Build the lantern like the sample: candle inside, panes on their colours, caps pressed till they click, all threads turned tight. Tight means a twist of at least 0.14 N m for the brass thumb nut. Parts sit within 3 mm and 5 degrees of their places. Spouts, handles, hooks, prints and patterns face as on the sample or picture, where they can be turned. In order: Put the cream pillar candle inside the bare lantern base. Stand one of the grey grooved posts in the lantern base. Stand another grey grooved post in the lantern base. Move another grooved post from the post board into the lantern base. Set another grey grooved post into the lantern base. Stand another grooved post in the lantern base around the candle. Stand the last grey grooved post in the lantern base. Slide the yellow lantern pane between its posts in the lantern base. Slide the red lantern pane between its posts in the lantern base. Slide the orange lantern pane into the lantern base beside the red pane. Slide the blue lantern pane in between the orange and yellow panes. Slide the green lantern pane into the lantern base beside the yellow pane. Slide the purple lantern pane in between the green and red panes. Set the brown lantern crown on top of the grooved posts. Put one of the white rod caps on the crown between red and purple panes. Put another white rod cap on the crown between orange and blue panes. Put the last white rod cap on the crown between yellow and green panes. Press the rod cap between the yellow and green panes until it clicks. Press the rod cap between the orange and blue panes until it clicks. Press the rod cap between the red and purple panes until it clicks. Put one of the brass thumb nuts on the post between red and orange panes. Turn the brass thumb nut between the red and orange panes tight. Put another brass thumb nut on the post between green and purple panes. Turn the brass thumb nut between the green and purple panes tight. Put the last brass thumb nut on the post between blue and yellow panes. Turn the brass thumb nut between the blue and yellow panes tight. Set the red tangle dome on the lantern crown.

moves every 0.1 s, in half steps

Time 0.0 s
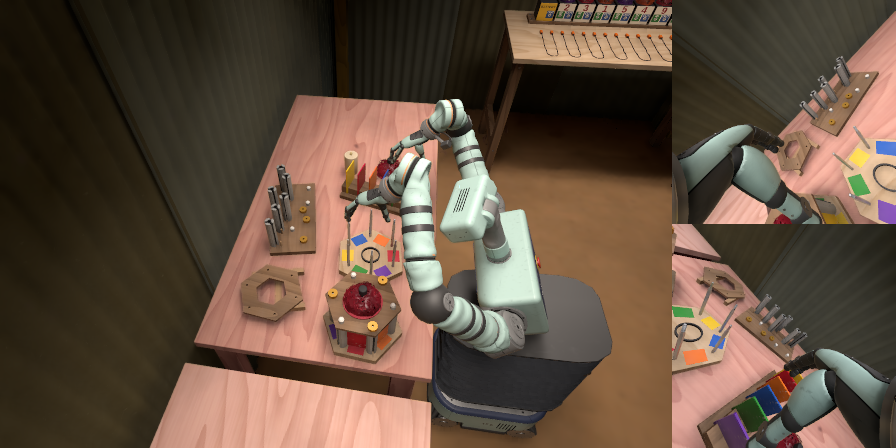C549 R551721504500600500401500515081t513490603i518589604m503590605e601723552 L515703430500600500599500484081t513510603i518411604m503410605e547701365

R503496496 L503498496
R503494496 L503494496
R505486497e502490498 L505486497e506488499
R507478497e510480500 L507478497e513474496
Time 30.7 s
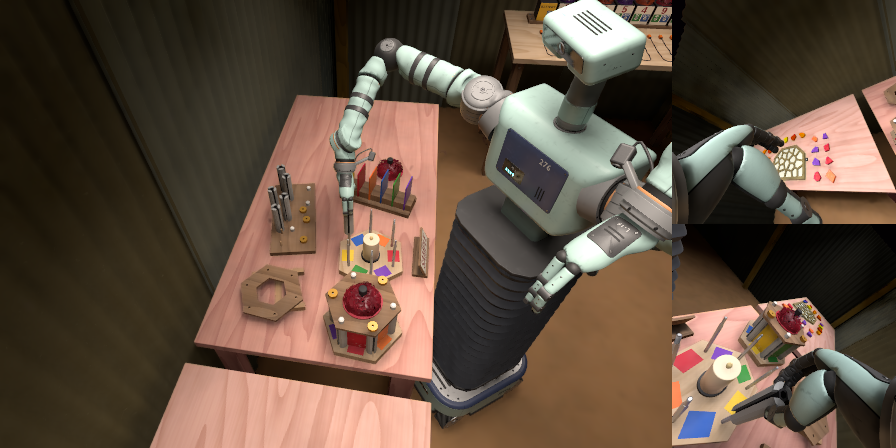C549 R503733464501600498490498400024t511520604i519555605m506556605e535653541 L568614320500600500590500544081t513510603i518411604m503410605e645618323

R502580502e481542482
R504560503e485528483
R504536503e492524488
R502518502
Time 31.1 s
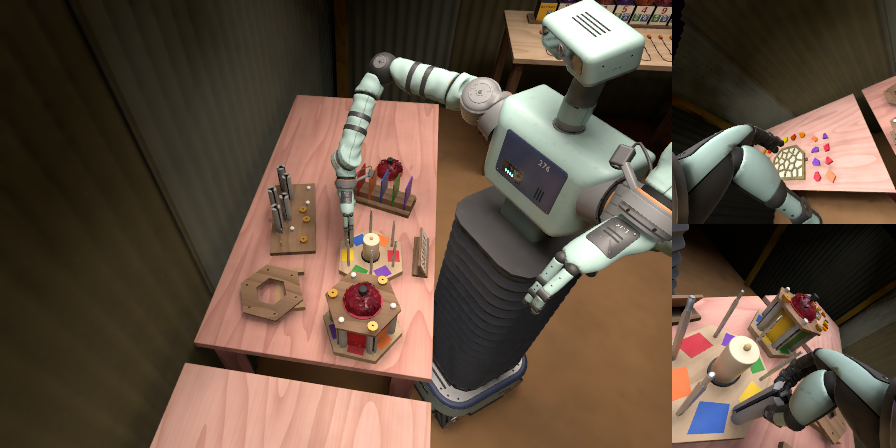C549 R503747464501600498490498400023t512520604i519555605m505556605e532661538 L568615320500600500590500544081t513510603i518411604m503410605e645619323

R502504502
hold
hold
hold
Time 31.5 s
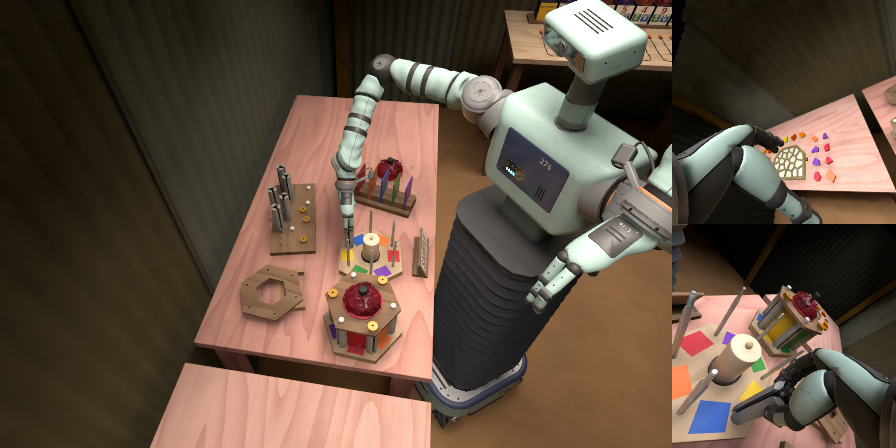C549 R503749464501600498490498401023t512520604i519555605m505556605e532661538 L569614320500600500590500544081t513510603i518411604m503410605e646618322

Rt502513497i499493498m500494498
Rt501505499i500498499m500498499
Rt500499500i500501500m500501500
Ri500501500m500501500
Rt500498500i500501500m500501500
R502498500t500497500i500502500m500502500
Rt500494500i500506500m500507500
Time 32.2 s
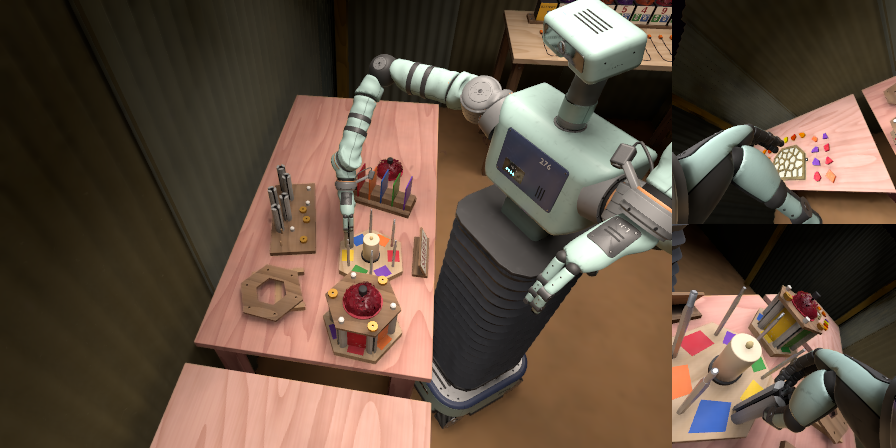C549 R503749464501600498490498400028t512518604i520558605m505559606e532661538 L568614320500600500590500544081t513510603i518411604m503410605e645618322

Ri500508500m500509500
Rt501497500i500506500m500506500
Rm500502500
hold
hold
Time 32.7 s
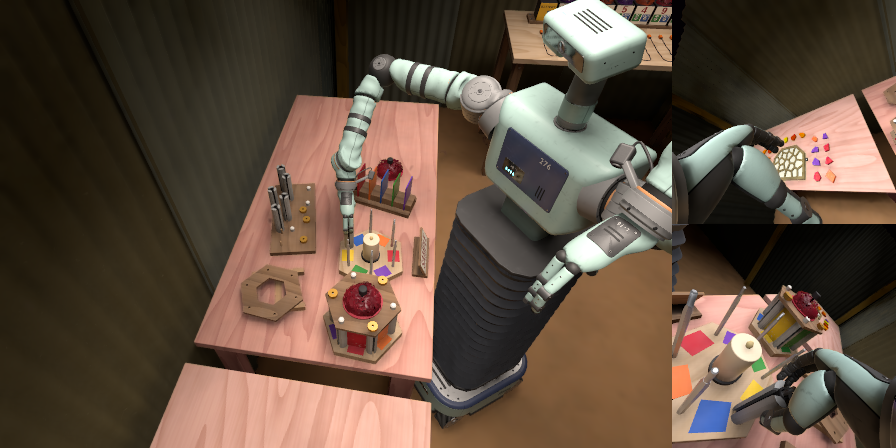C549 R503749464501600498490498400040t513513604i520566605m505566606e532661538 L568614320500600500590500544081t513510603i518411604m503410605e645618322

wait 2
R502496500
R502486500
R502472502
R502456502
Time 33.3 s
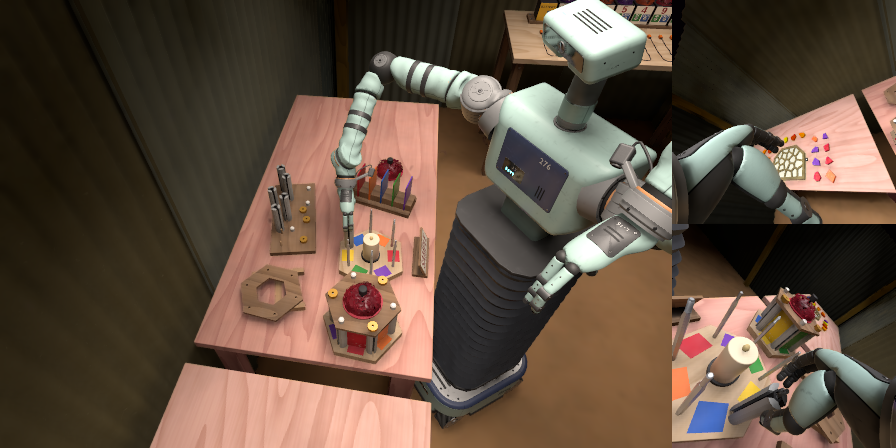C549 R503745464501600498490498400040t513513604i520566605m505566606e532660539 L568614320500600500590500544081t513510603i518411604m503410605e645618322

R502446500500502500500
R500448500500508500500
R493456503500514500500
R478462508500524500500
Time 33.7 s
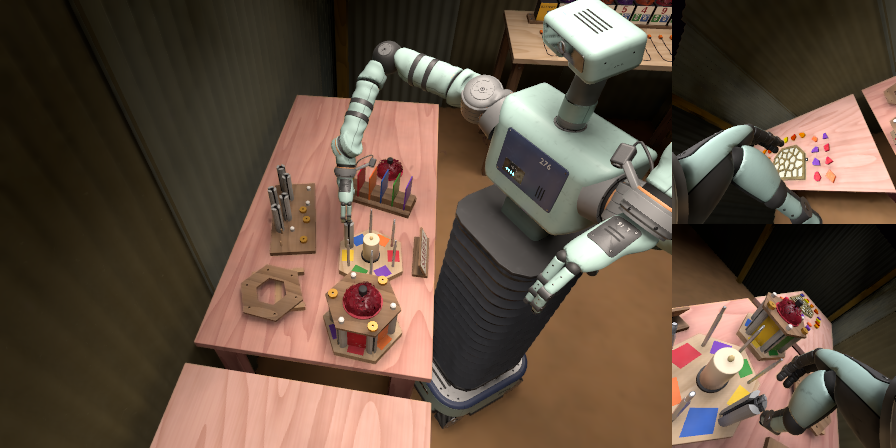C549 R501735464500600498482498402040t513513604i520566605m505566606e534653541 L569614320500600500590500544081t513510603i518411604m503410605e645618322

R463466513500532500500
R452474517500534500500
R445480520500536500500
R439486521500536500500e492486486
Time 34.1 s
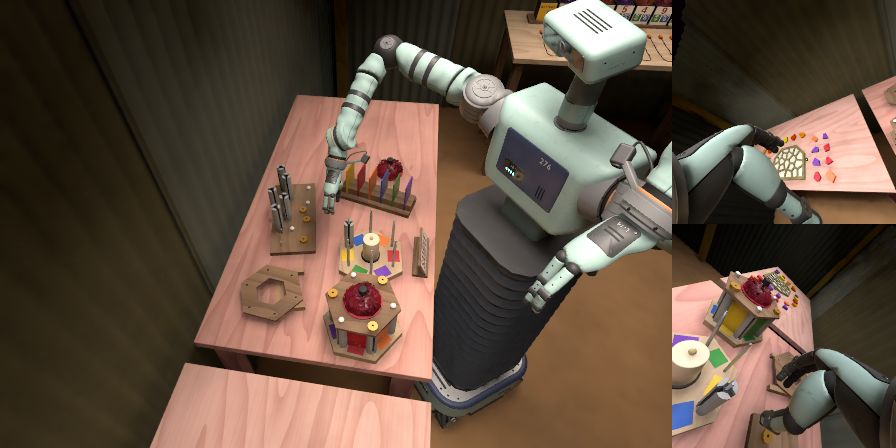C549 R490730468500600498457498410040t513513604i520566605m505566606e535649541 L568614320500600500590500544081t513510603i518411604m503410605e645618322

R435490522502536500500
R432492524502536500500
R428494525502536500500
R426500527502536502500
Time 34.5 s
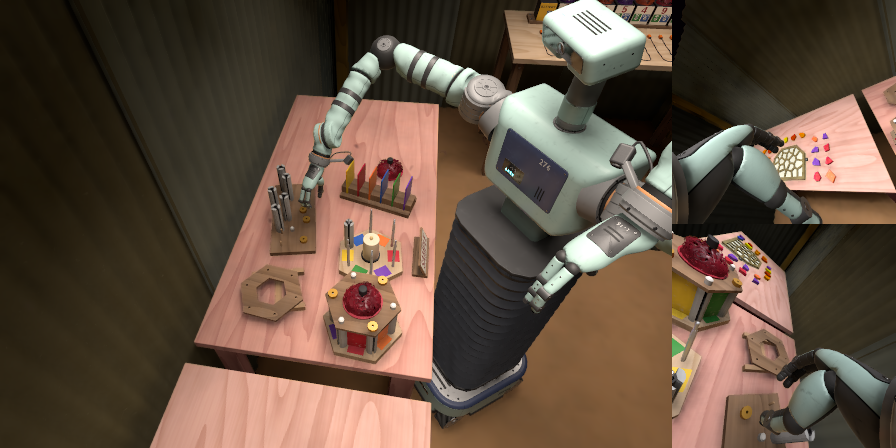C549 R474730473501600499434500425040t513513604i520566605m505566606e532647537 L568614320500600500590500544081t513510603i518411604m503410605e645618323

R426502527502536502500
R428504527500536500500
R430506525500534500500
R433510522502534502500
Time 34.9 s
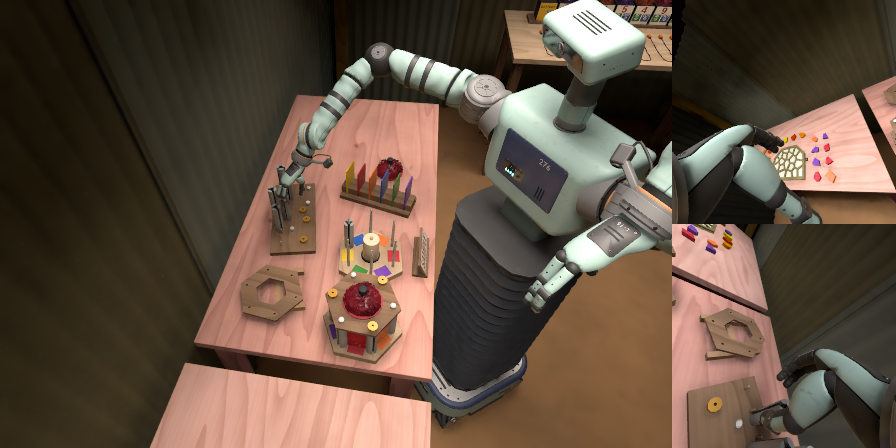C549 R458731479501600499416500445040t513513604i520566605m505566606e528650531 L568614320500600500590500544081t513510603i518411604m503410605e645618323

R437512521502536502500e474508454
R441518519502536502500
R448524519502536500500
R461530515502534500500
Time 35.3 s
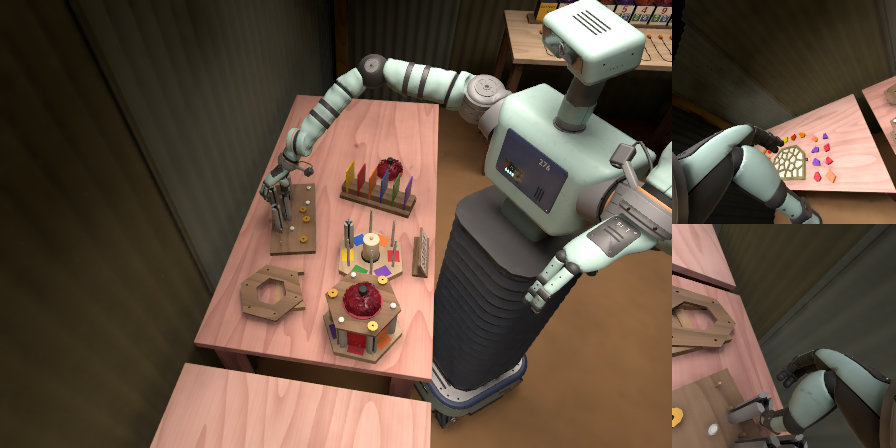C549 R446736483501600499405500470040t513513604i520566605m505566606e523653522 L568614320500600500590500544081t513510603i518411604m503410605e645618323

R474536509502528502500
R487532506502518502500
R497522504500510500500
R502510502
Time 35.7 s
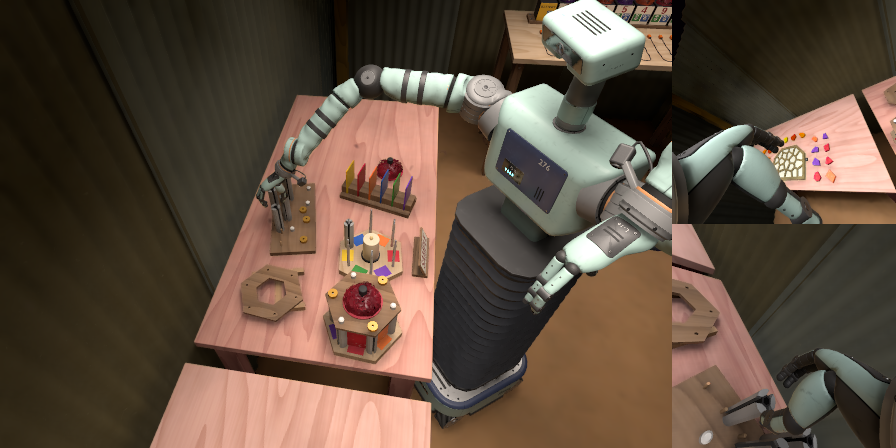C549 R443743484500600500402500481040t513513604i520566605m505566606e520657516 L568614320500600500590500544081t513510603i518411604m503410605e645618323

hold
hold
hold
R504504499
R504512501
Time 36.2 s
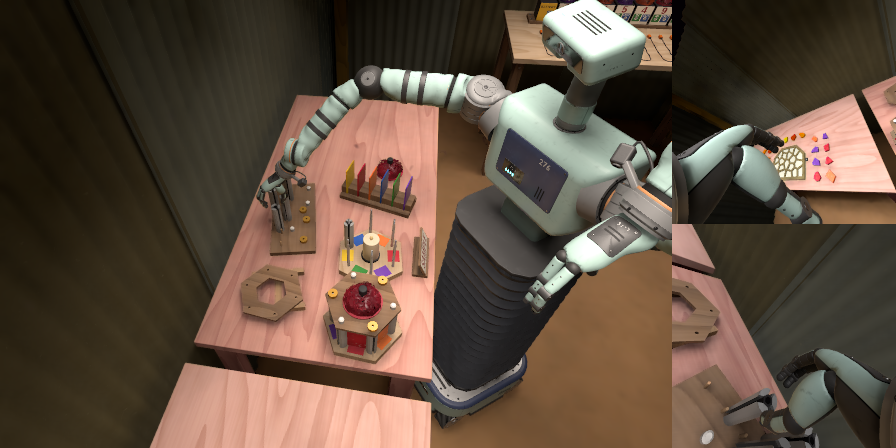C549 R443743484500600500402500481040t513513604i520566605m505566606e520658516 L568614320500600500590500544081t513510603i518411604m503410605e645618323

R502520500
R502526500t500503500i500497500m500496499
R504524501t500505500i500495500m500494499
R504516501t500505500m500495500
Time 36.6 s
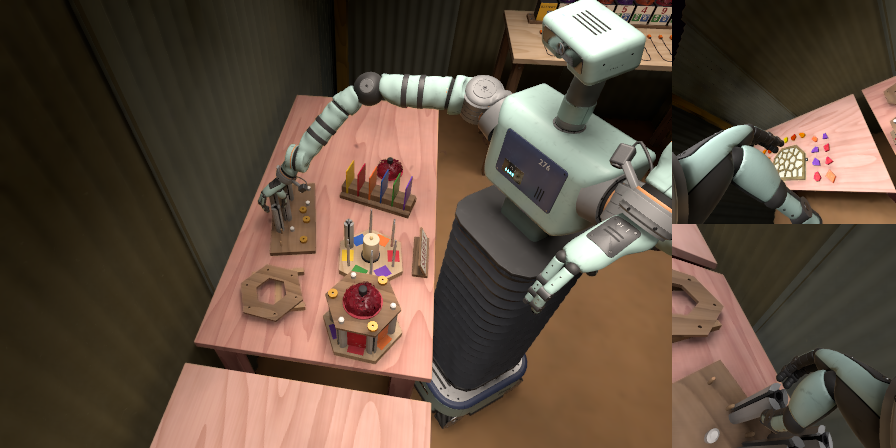C549 R443748484500600500402500481038t513514604i520564605m505564605e520662514 L568614320500600500590500544081t513510603i518411604m503410605e645618323

Rt500504500i500495500m500496500
Rt500504500i500495500m500496500
R502496500t500504500i500495500m500495500
Rt500504500i500495500m500495500
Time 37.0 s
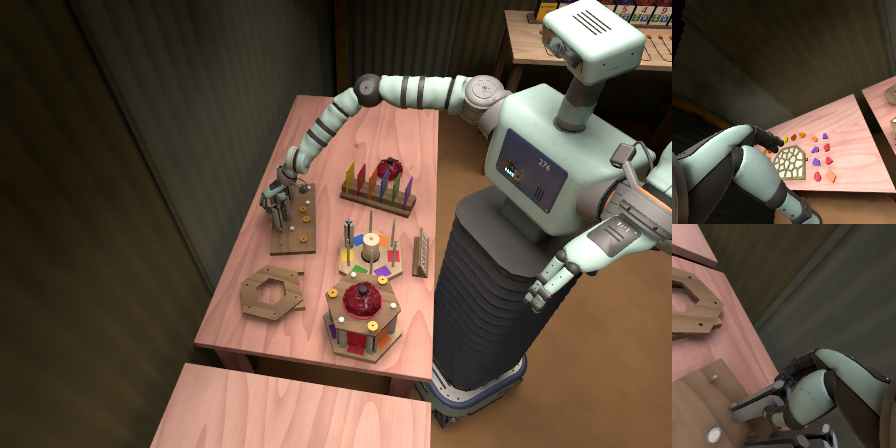C549 R443750484500600500402500481027t513519604i520558605m505558605e520663514 L568614320500600500590500544081t513510603i518411604m503410605e645618323

Rt500502500i500499500m500499500
Rt501509498i500497499m500497499
Rt501516496i499494498m500495498
Rt502518495i499492498m500493497
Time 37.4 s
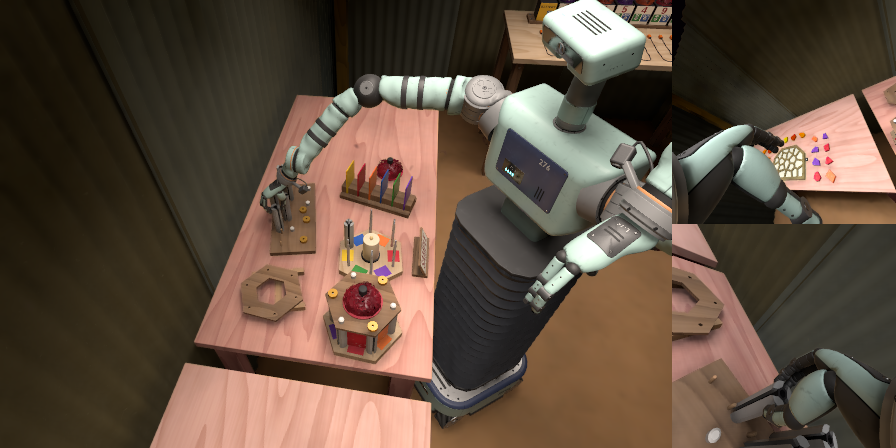C549 R443750484500600500402500481025t513520604i520557605m505558605e520663514 L568614320500600500590500544081t513510603i518411604m503410605e645618323

R504494501t501518495i499490498m500491497
R504484501
R502468500
R504446499502498500500i498491497
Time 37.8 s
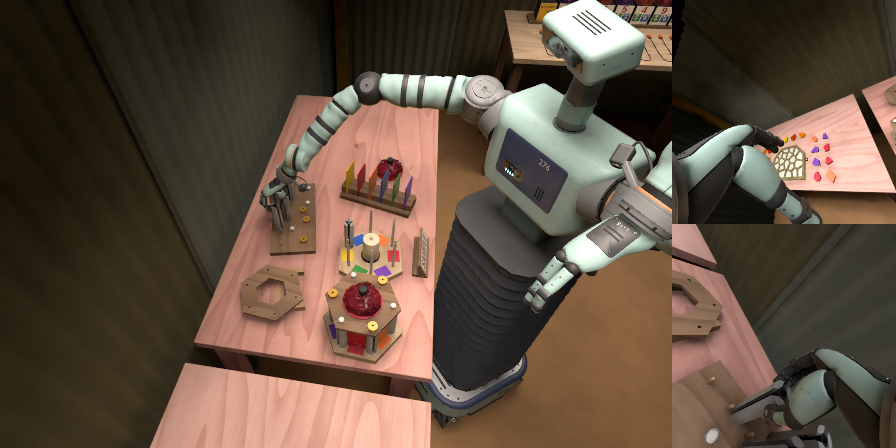C549 R443747484500600500402500481023t512521604i521556606m506557605e520661515 L568614320500600500590500544081t513510603i518411604m503410605e645618323

R511428494500496500500e507448518 Le498502500
R529418485500494500500
R548412472500490500500
R565420459500490500500
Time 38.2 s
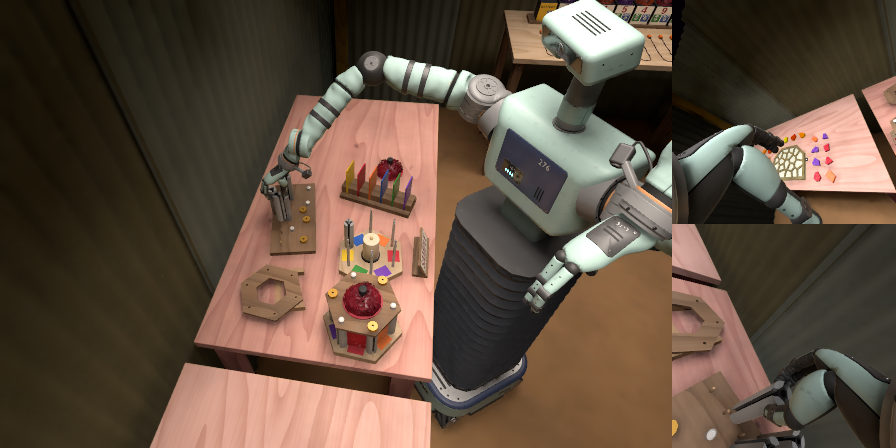C549 R448731481500600500403500476023t512521604i520556605m506557605e523648521 L568614320500600500590500544081t513510603i518411604m503410605e645618323

R577432449500490500500
R582444444500490498500
R587454441498490498500
R588458441498490498500t503518495
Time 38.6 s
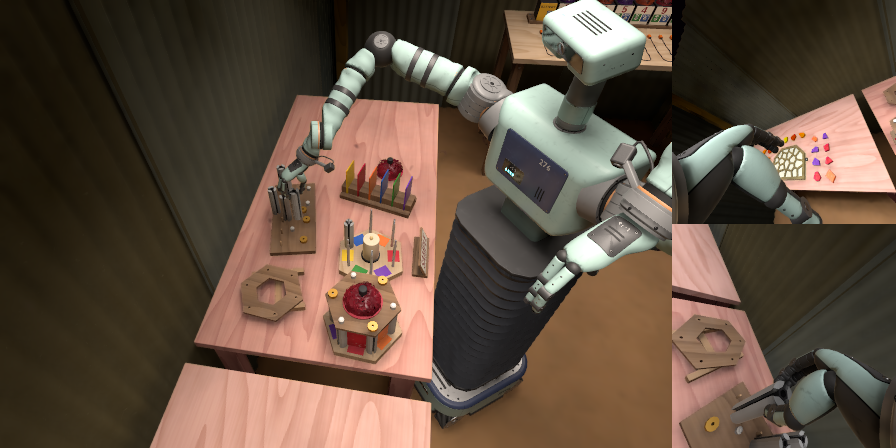C549 R462719470499600500404499470023t512521604i520556605m506557605e528638527 L569614320500600500590500544081t513510603i518411604m503410605e645618323

R588462441500490498500e510470500
R589464440500490498500
R591466438500490498500
R593472438500488498500
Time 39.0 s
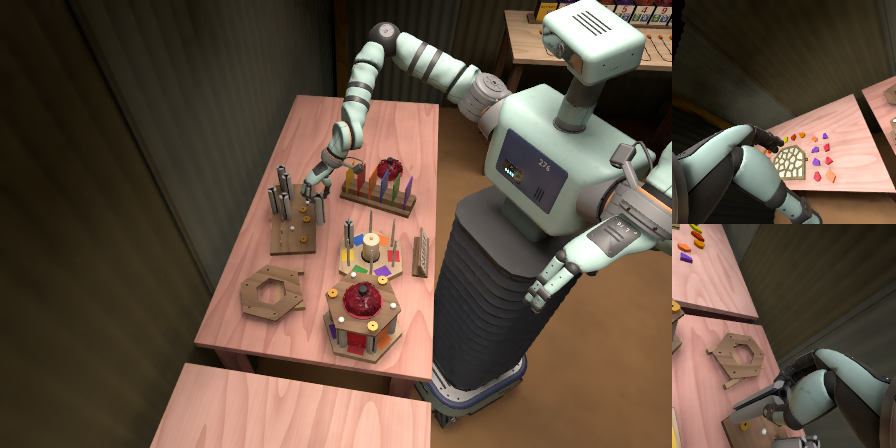C549 R484711456499600500407500463023t513521604i520556605m506557605e530633526 L568614320500600500590500544081t513510603i518411604m503410605e645618323

R591480440500488498500
R579498450498490498500
R560514461498490500500
R535522478500492500500
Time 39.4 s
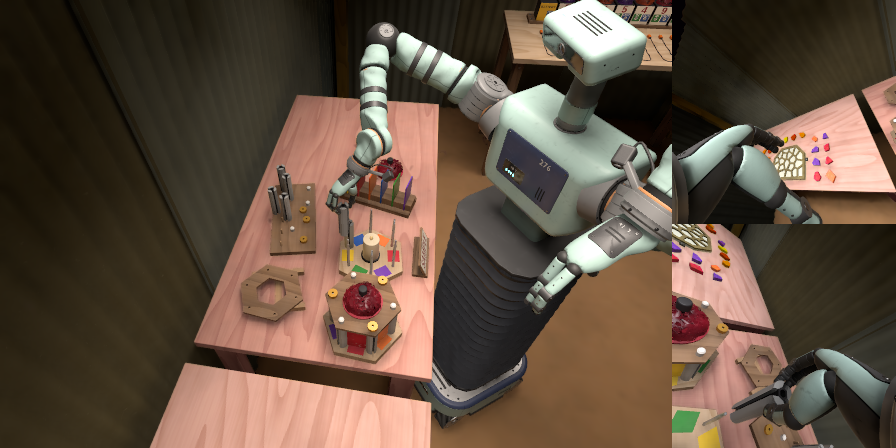C549 R500710444500600500411500455023t513521604i520556605m506557605e528632521 L569614320500600500590500544081t513510603i518411604m503410605e645618323

R514524492
R504514499
R504502503
Re500494498
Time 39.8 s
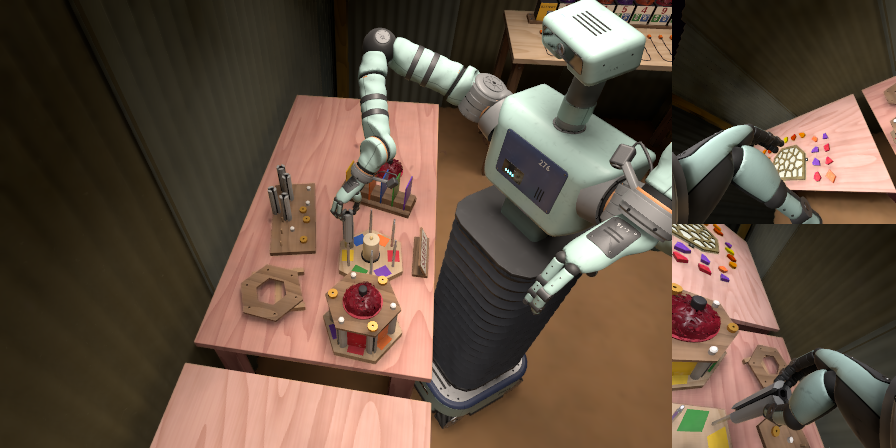C549 R502714443500600500411500454023t513521604i520556605m506557605e526634519 L568614320500600500590500544081t513510603i518411604m503410605e645618323

hold
hold
hold
R500500502500502500500
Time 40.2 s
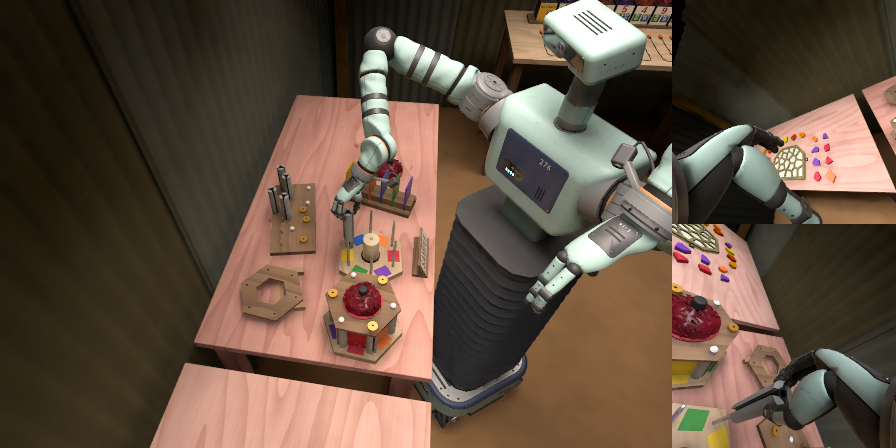C549 R502714443500600500411500454023t513521604i520556605m506557605e526633519 L569614320500600500590500544081t513510603i518411604m503410605e645618323

R502504502500506502500
R502506502
R502506502
R502506502
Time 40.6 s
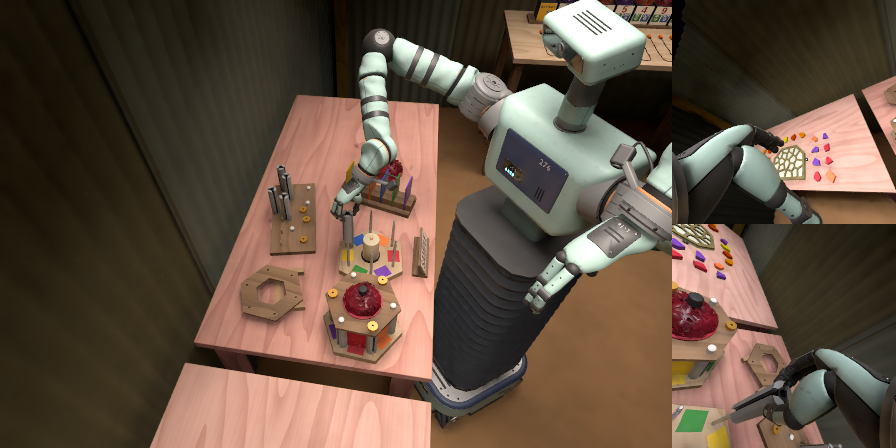C549 R502716443499600500410499456023t513521604i520556605m506557605e526634518 L568614320500600500590500544081t513510603i518411604m503410605e645618323

R502506500
R502506500
R502506502
hold
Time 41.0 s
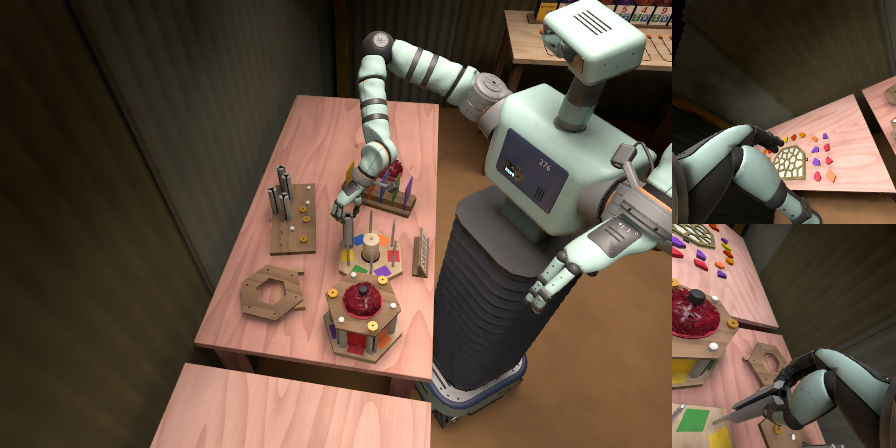C549 R502718443499600500410499456023t513521604i520556605m506557605e525635518 L569614320500600500590500544081t513510603i518411604m503410605e645618323

hold
hold
hold
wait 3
R502510502
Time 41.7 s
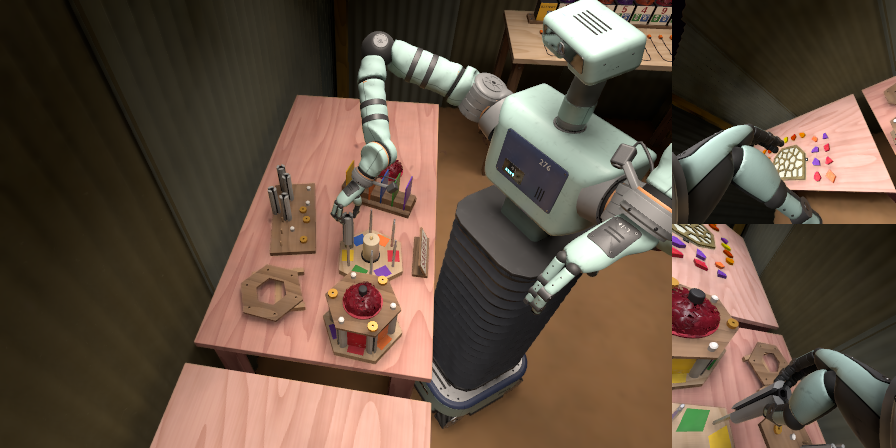C549 R502718443499600500410499456023t513521604i520556605m506557605e525635518 L569614320500600500590500544081t513510603i518411604m503410605e645618323

R502526502
R502550502
R502570502
R502586502e480558476
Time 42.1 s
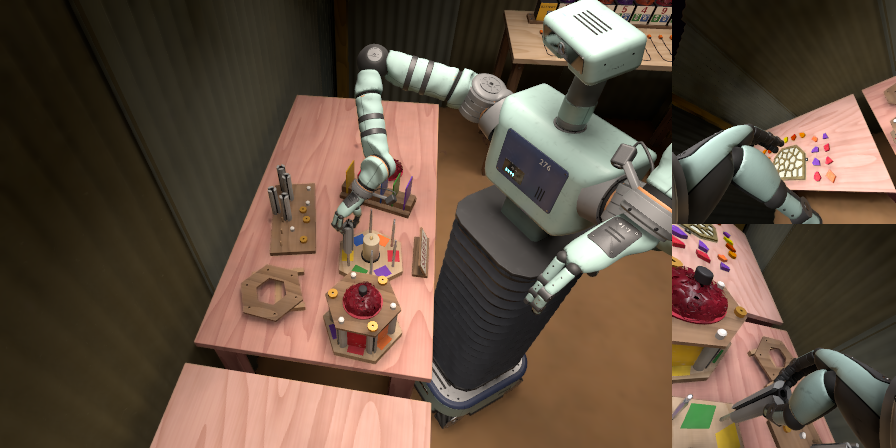C549 R502729443499600500410499456023t513520604i520556605m506557605e522642515 L569614320500600500590500544081t513510603i518411604m503410605e645618323

R502594502e481562472
R502578500
R502556500
R504536503
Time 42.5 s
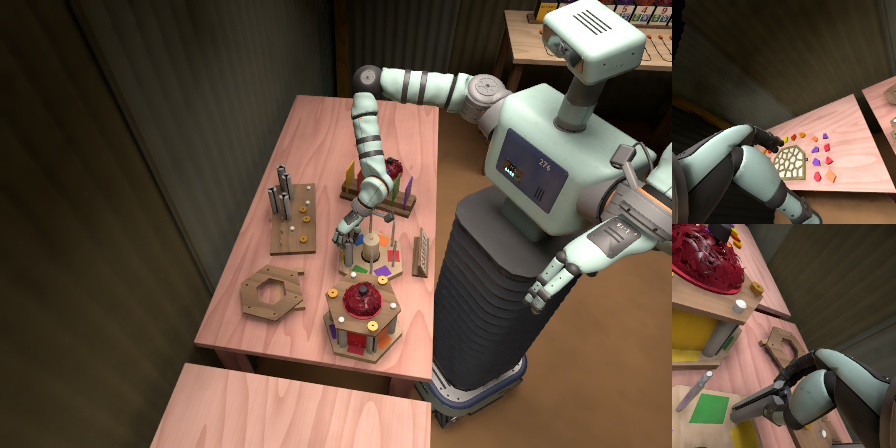C549 R501746443499600500410500456023t513520604i520556605m506557605e519654511 L568614320500600500590500544081t513510603i518411604m503410605e645618322

R504518503
R502506502
Rt501518495m499491496
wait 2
Rt501509498i500496499m500496499
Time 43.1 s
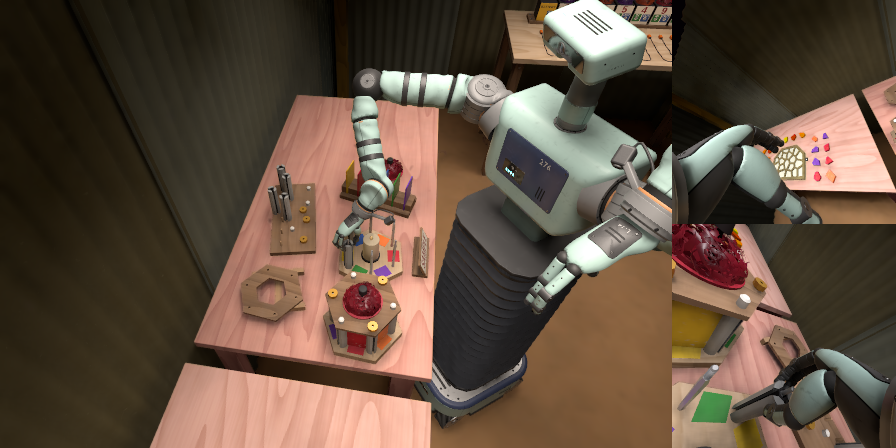C549 R502749443499600500410499456023t513520604i520556605m505557605e519657511 L569614320500600500590500544081t513510603i518411604m503410605e645618322

Rt501500500i500501500m501500500
Rt500499500m501501500
Rt500498500i500502500m500502500
Rt500498500i500502500m500502500
Rt500497500i500503500m500503500
Rt500494500i500507500m500507500
Rt500495500m500506500
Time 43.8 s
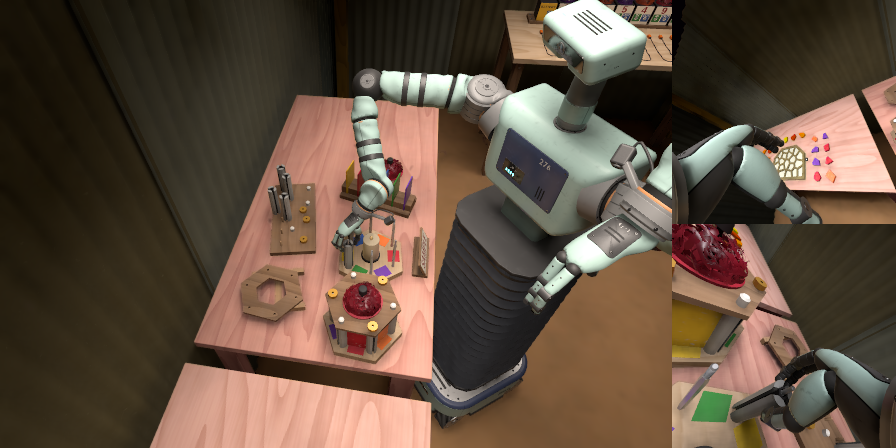C549 R502749444499600500410499456036t513515604i520563605m506563605e519657511 L568614320500600500590500544081t513510603i518411604m503410605e645618322

hold
hold
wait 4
R502490500
R502476500
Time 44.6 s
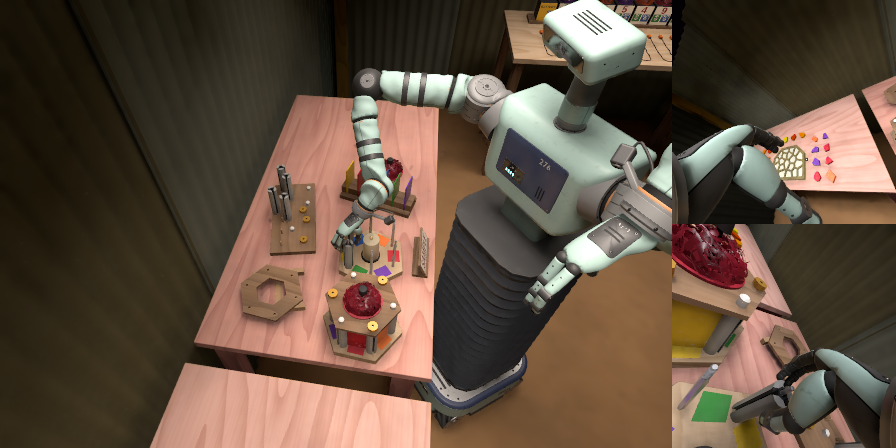C549 R502748443499600500410499456041t513513604i520566605m506566605e519656511 L568614320500600500590500544081t513510603i518411604m503410605e645618322

R502458502
R500436502
R486430512e512446521
R460438527500502500500e517448530
